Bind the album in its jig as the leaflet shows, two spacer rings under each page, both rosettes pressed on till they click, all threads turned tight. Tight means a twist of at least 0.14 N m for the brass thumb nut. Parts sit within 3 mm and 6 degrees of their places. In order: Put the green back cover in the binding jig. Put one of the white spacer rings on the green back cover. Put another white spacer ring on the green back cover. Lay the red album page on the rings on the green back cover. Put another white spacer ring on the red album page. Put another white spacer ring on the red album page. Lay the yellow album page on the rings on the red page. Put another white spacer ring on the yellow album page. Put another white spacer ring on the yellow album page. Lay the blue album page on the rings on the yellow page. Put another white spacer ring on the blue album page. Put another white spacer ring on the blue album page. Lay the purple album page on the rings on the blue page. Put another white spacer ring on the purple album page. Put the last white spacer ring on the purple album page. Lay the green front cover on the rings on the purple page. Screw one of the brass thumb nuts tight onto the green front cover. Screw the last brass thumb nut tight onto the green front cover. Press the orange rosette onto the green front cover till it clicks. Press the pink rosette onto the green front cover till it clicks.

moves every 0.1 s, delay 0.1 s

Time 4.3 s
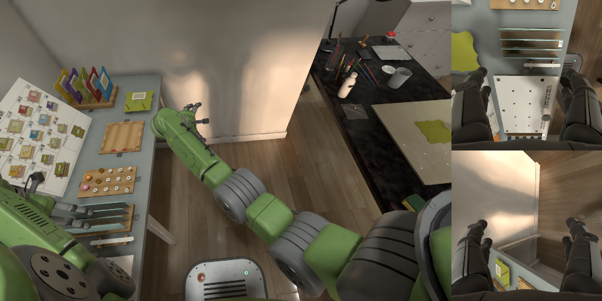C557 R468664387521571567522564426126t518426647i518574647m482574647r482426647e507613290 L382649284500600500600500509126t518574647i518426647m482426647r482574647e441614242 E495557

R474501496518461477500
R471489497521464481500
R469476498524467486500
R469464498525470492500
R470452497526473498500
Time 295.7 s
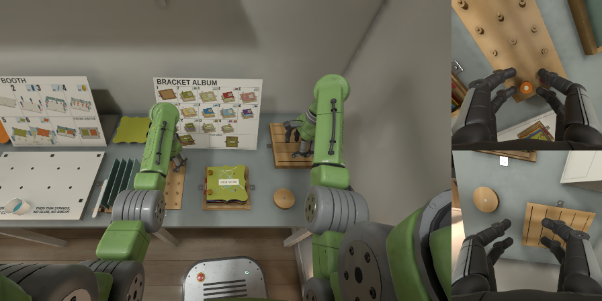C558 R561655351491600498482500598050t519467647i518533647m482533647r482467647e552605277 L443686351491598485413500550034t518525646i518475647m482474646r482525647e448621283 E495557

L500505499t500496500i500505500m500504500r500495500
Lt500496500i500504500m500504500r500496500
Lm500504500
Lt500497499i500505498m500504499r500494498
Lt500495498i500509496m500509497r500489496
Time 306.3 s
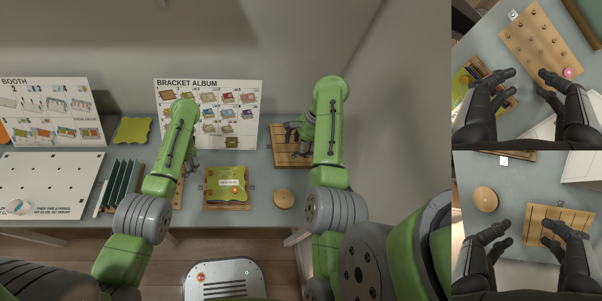C557 R561655351491600498482500598050t519467647i518533647m482533647r482467647e552606277 L455673340484596477421502561035t518526647i518474646m482474646r482526647e454614277 E495557

L455515520500482502500
L460518518500486501500
L469515514500490501500
L480509509501494501500
L491504503
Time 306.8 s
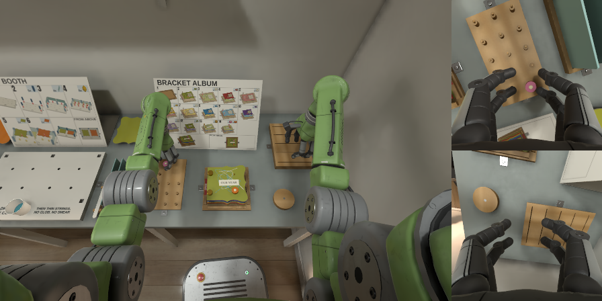C558 R561655351491600498482500598050t519467647i518533647m482533647r482467647e552606277 L434681350490595470406501535035t518526647i518474646m482474646r482526647e445612292 E495557

L499501500501500501500
hold
L501499499
hold
hold
hold
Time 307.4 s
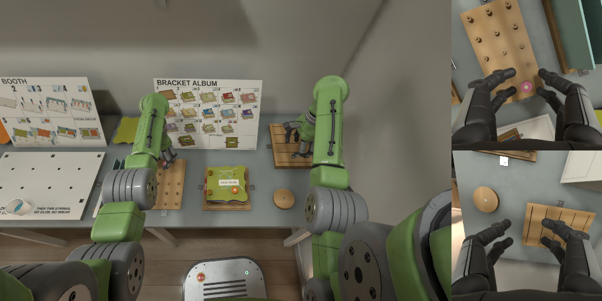C558 R561655351491600498482500598050t519467647i518533647m482533647r482467647e552606277 L433681350489595471406500534035t518526647i518474646m482474646r482526647e444612292 E495557

L501499499
hold
hold
hold
L499504499
L499509499
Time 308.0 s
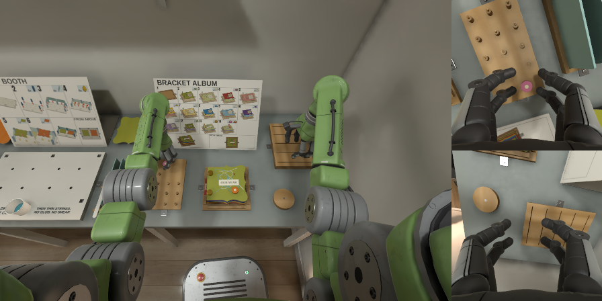C558 R561655351491600498482500598050t519467647i518533647m482533647r482467647e552606277 L433681350489595471406500535035t518526647i518474646m482474646r482526647e444612292 E495557

L499511499
L500510499t500497500i500502500m500502500r500497500
L499510499t500495500i500504500m500504500r500495500
L500509499t500495500i500504500m500504500r500495500
L500505499t500495500i500504500m500504500r500495500
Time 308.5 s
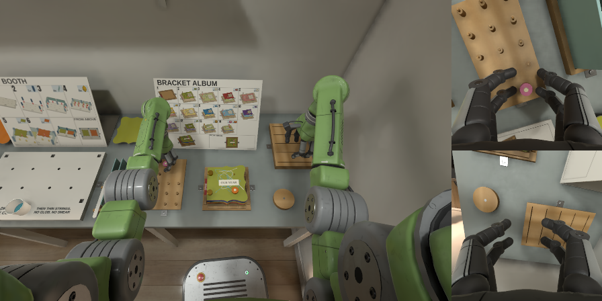C558 R561655351491600498482500598050t519467647i518533647m482533647r482467647e552606277 L433687350489595470406500535031t518523647i518476646m482475646r482523647e444614293 E495557

Lt500496500i500504500m500504500r500496500
Li500504500m500504500
Lt500498499i500502499m500502499r500497499
Lt500495498i500506498m500506498r500492497
L500500498t500492497i500510496m500511496r500487495
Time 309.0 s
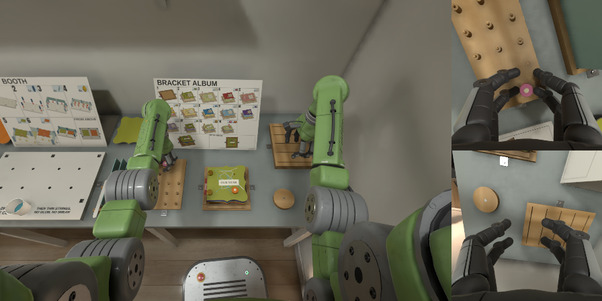C558 R561655351491600498482500598050t519467647i518533647m482533647r482467647e552606277 L433688351489595471406500534020t518517647i518482646m482480646r482520647e444614293 E495557

L500494498t500493497i500510496m500512496r500487495
L502486498500501500500i500506498r500488496
L509481496500505500500t500507503i500493504m500503501r500500501
L519479493500509500500
L529476490500514500500m500504501r500500502e515501487
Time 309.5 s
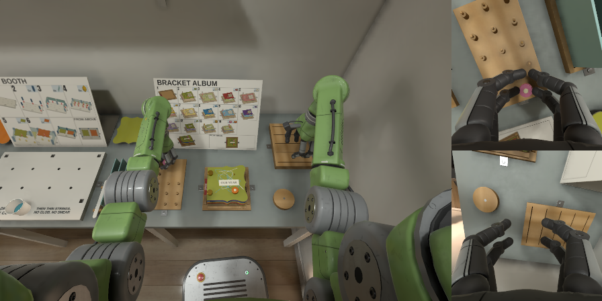C558 R561655351491600498482500598050t519467647i518533647m482533647r482467647e552605277 L435684350488595472407500538005t518511644i518490643m482480646r482518646e445613291 E495557

L537474489500519500500r500498501e518501486
Re500500501 L543479488499523500500m500504499r500497500e520500486
L546486487499525500500m500504499r500496499
L548493486499527500500
L549496486499529499500r500495498
